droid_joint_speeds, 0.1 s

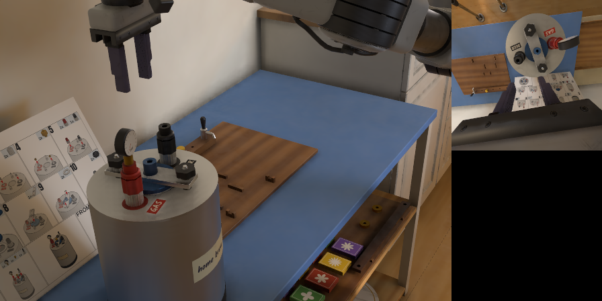R joints -77 113 81 83 68 101 -4, 697 286 416, 0 0 -100, 10 99 0, 47. Torso joints 633. Base. Camera 215 1001 776, 36 -78 -51, -92 -39 -5

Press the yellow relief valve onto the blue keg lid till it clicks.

[0.40, 0.03, 0.03, 0.07, -0.06, -0.02, -0.18, 0.57, 0.000, 0.000, 0.000, 0.00]
